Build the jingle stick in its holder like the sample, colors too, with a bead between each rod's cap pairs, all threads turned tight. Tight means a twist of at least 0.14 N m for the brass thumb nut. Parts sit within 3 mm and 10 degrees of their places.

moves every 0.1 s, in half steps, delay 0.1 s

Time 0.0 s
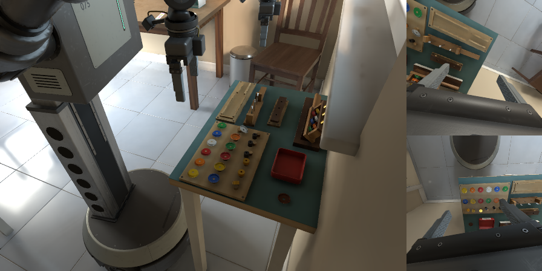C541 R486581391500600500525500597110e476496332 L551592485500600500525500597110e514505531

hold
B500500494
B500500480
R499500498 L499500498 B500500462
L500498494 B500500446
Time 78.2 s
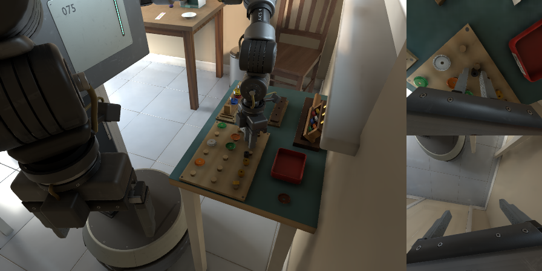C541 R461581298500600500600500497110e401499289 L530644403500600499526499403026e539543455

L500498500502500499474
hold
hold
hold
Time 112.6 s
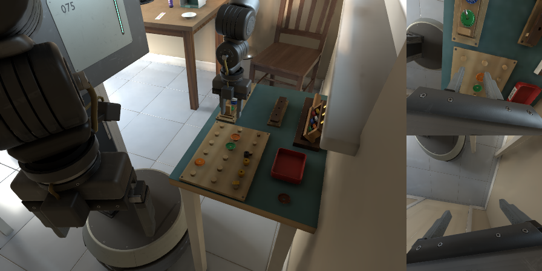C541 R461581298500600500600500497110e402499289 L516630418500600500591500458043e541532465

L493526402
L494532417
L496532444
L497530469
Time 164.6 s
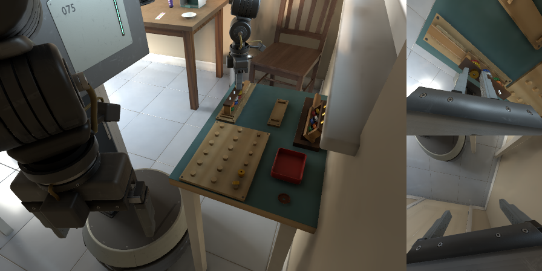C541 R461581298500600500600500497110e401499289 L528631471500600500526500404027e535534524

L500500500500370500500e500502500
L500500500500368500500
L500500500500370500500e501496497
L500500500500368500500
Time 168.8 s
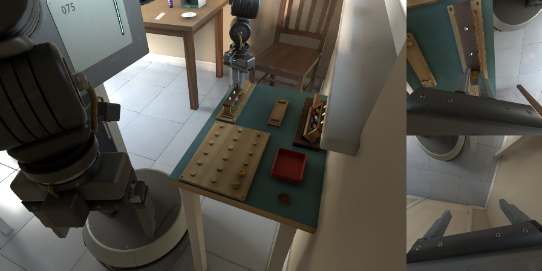C541 R461581298500600500600500497110e401499289 L528631471500600500450500587019e535533524

L500500500500580500508
L500500500500524500500
L500500500500456500500e500494496
L500500500500406500500
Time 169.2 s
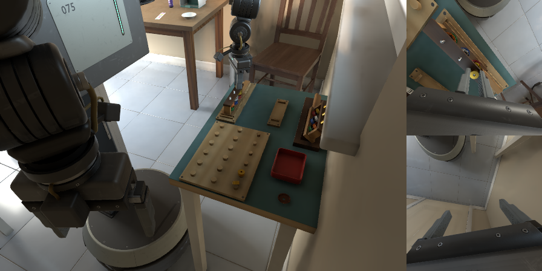C541 R461581298500600500600500497110e401499289 L528631471500600500473500596019e535533524

L500500500500376500500
L500498500500370500500e500500500
L500500500500368500500
L500500500500370500500
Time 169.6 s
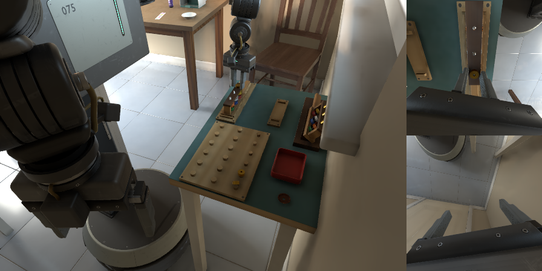C541 R461581298500600500600500497110e401499289 L528631471500600500415500553027e535533524

L498500501500370500500e500498504
L498498501500370500500
L500500500500370500500
L500500500500368500500e500498500
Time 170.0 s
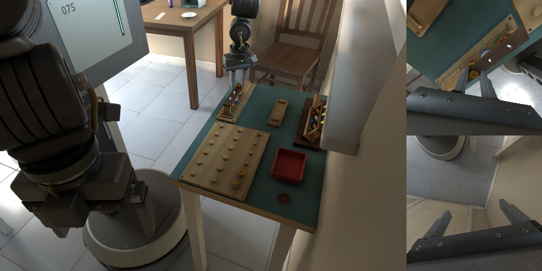C541 R461581298500600500600500497110e401499289 L528631471500600500408500460027e535534524

L500500500500368500500
L500498500500370500500
L500500500500368500500
L500500500500370500500e500502500
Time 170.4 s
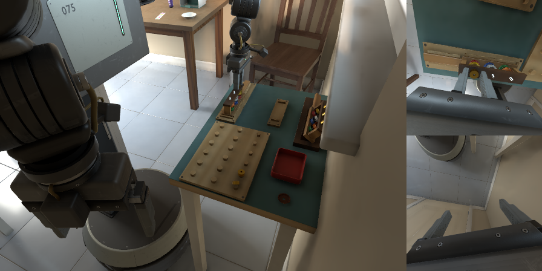C541 R461581298500600500600500497110e401499289 L528631471500600500462500408027e535533524

L500500500500370500500
L500498500500370500500e500496496
L498500501500370500500
L500500500500368500500
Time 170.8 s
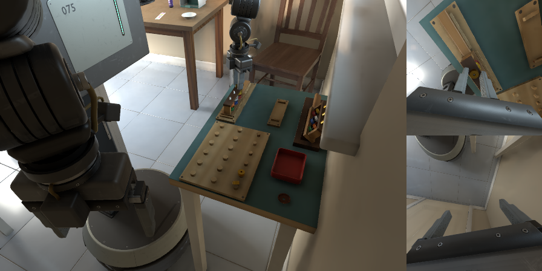C541 R461581298500600500600500497110e401499289 L528631471500600500555500417027e535534524

L500500500500368500500e501498502
L500500500500370500500
L500500500500370500500
L500500500501370502500
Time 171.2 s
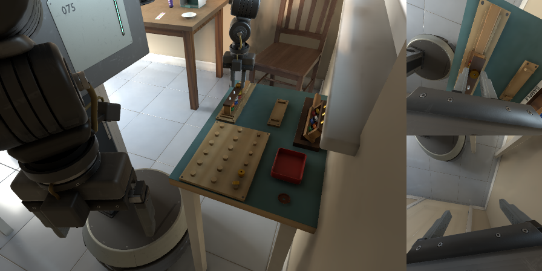C541 R461581298500600500600500497110e401499289 L528631471500600500599500489027e535534524

L500500500498368501500e499496503
L500498500498368501500
L500498500500368500500
L500500500501378502485
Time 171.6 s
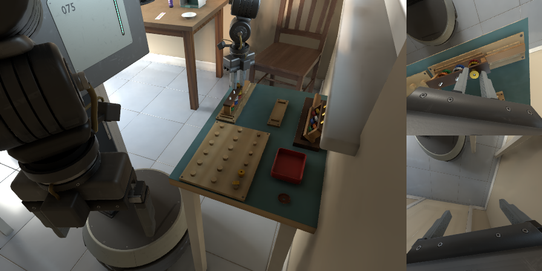C541 R461581298500600500600500497110e401499289 L528631471500600499579500561027e535534524

L500500500500418500500
L500500500500462500500
hold
hold
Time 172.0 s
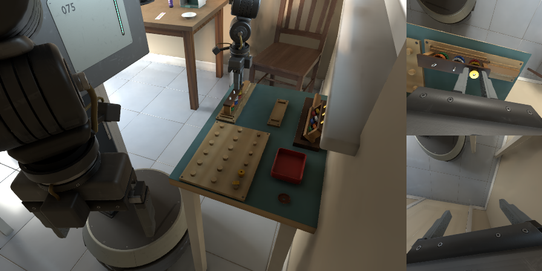C541 R461581298500600500600500497110e401499289 L528631471500600500542500591027e535535525

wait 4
L500500500500500500492
hold
hold
L500500500500550500500e500496496
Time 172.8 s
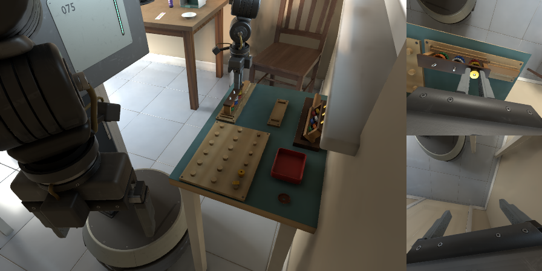C541 R461581298500600500600500497110e401499289 L528631471500600500543500591019e535535525

L500500500500598500500
L500500500500628500500
L500500500500630500500e500500500
L498500501500630500500
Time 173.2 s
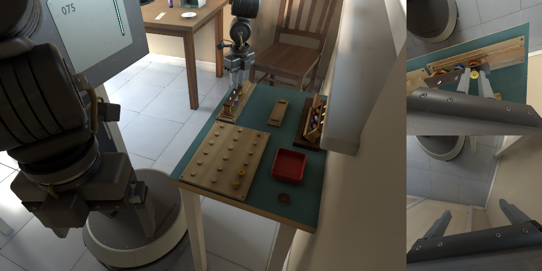C541 R461581298500600500600500497110e401499289 L528631471500600500592500540019e535534524

L498500501500632500500e501492497
L500500500500634500500
L500500500500632500500
L500500500500632500500
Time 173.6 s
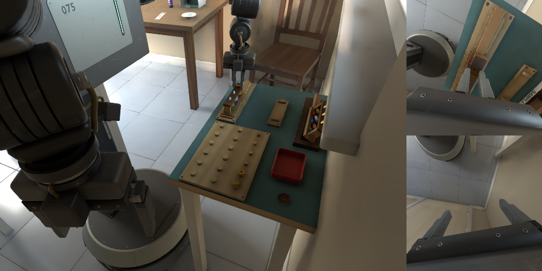C541 R461581298500600500600500497110e401499289 L528631471500600500589500455019e535534524

L500500500499632498500e499500498
L500500500500632500500
L500500500500632500500
L500500500500632500500e500498500
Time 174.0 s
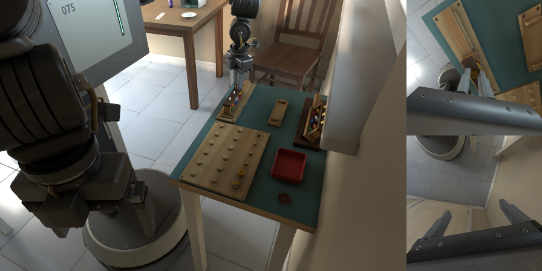C541 R461581298500600500600500497110e401499289 L528631471500600500533500405019e535534524

L498500501499630498500
L498500501500630500500
L500500500500632500500e500498500
L500500500500632500500
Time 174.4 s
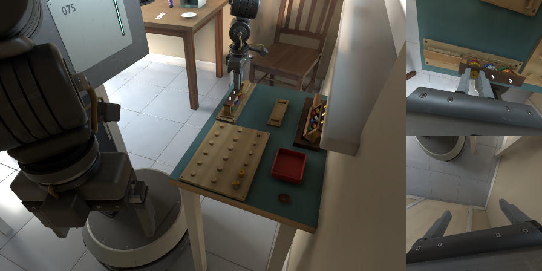C541 R461581298500600500600500497110e401499289 L528631471500600500448500414019e535534524

L500500500500632500500e500496500
L500500500500632500500
L500500500500630500500e500498500
L500500500500630500500
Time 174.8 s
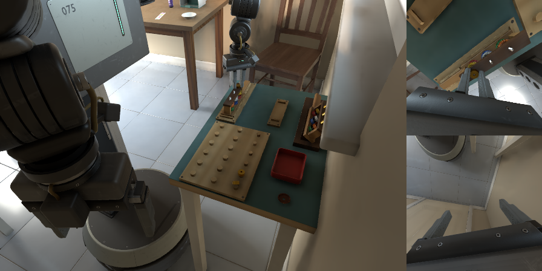C541 R461581298500600500600500497110e401499289 L528631471500600500401500485019e535533524

L500500500500630500500e500498500
L500500500500632500500
L500500500500632500500e500498500
L500500500500632500500
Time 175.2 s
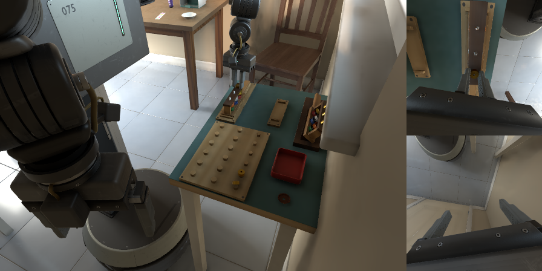C541 R461581298500600500600500497110e401499289 L528631471500600500425500566019e535533524

L500500500500624500510e501494497
L500500500500580500508
L500500500500524500500
L500500500500456500500
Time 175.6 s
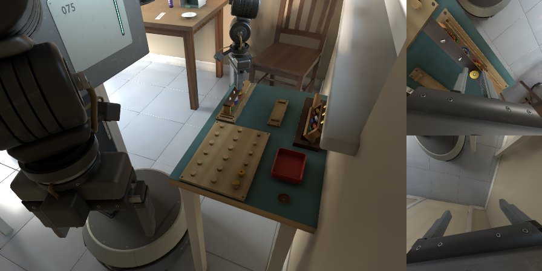C541 R461581298500600500600500497110e401499289 L528631471500600500482500598027e535533523

L500500500500404500500
L498500501500376500500e500500500
L498500501500370500500
L500498500500370500500
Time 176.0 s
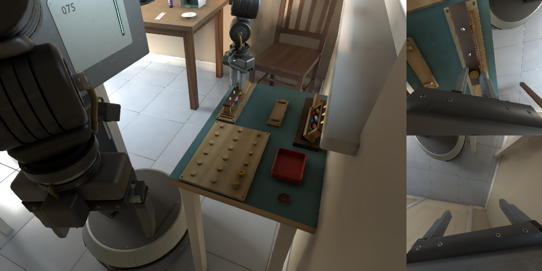C541 R461581298500600500600500497110e401499289 L528631471500600500422500562027e535533524

L500500500500370500500e500500500
L500500500500368500500
L500500500500368500500
L500500500500370500500e500500504
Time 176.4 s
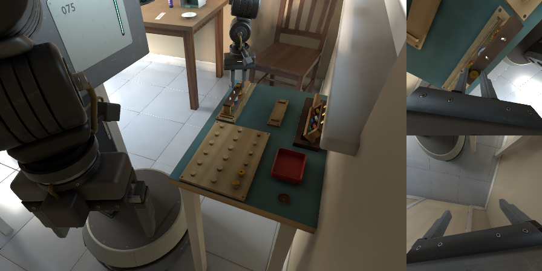C541 R461581298500600500600500497110e401499289 L528631471500600500402500480027e535534524

L500500500500368500500
L500500500500370500500
L500498500500370500500e500496500
L498500501500370500500
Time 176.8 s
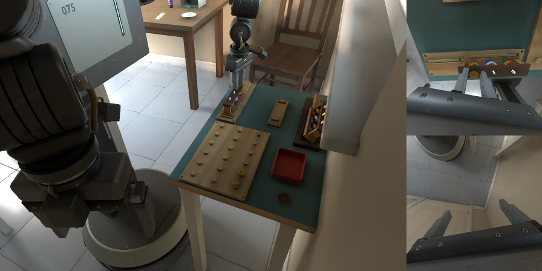C541 R461581298500600500600500497110e401499289 L528631471500600500452500412027e535534524

L500500500500370500500
L500500500500368500500
L500500500500368500500e500500500
L500500500500368500500
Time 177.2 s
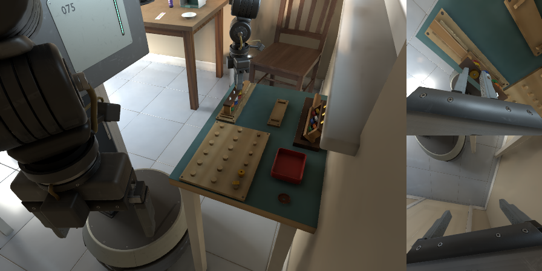C541 R461581298500600500600500497110e401499289 L528631471500600500536500407027e535534524

L500498500500368500500
L500498500500370500500e500500500
L500500500500370500500
L500500500500368500500e501496497
